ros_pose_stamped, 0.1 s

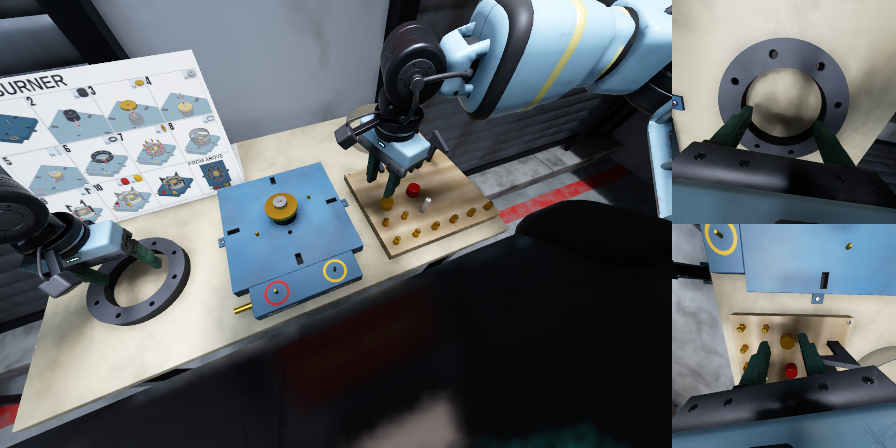R 439 -223 104, 0 1 -100, 97 25 0, 40. L 485 293 20, 0 1 -100, 0 100 1, 84. Base. Head -22 58. Camera 188 -26 441, 49 -20 -85, -37 -93 0
right_pose: {position: {x: 0.4390, y: -0.2231, z: 0.1041}, orientation: {x: -0.613, y: -0.790, z: -0.003, w: 0.004}}
right_gripper: {position: 0.0399}
left_pose: {position: {x: 0.4852, y: 0.2926, z: 0.0200}, orientation: {x: 0.001, y: 1.000, z: 0.003, w: 0.000}}
left_gripper: {position: 0.0841}
base: {forward: 0.0000, left: 0.0000, turn_left: 0.000}
head: {pan: -0.383, tilt: 1.011}

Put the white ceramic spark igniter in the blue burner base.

right_pose: {position: {x: 0.4253, y: -0.2596, z: 0.1031}, orientation: {x: -0.436, y: -0.900, z: -0.002, w: 0.005}}
left_pose: {position: {x: 0.4849, y: 0.2927, z: 0.0195}, orientation: {x: 0.001, y: 1.000, z: 0.003, w: -0.001}}
base: {forward: 0.0002, left: 0.0000, turn_left: 0.000}
head: {pan: -0.382, tilt: 1.011}
